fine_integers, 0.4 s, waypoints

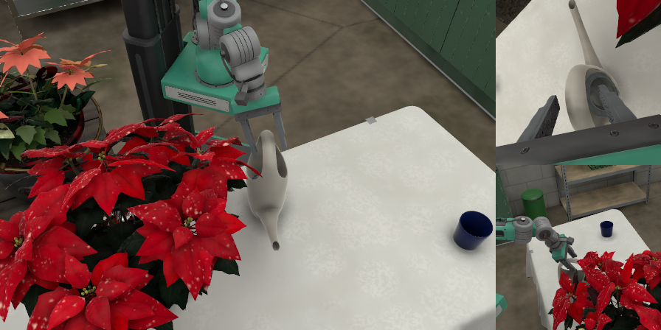R 372 -410 266, 36 -22 -91, -89 -38 -25, 64. Camera 600 -1176 1163, -22 60 -77, 94 34 -1
37156,-41011,26604,-25086,17325,-6674,6357

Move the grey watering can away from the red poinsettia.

37165,-40995,26634,-25089,17325,-6686,2357
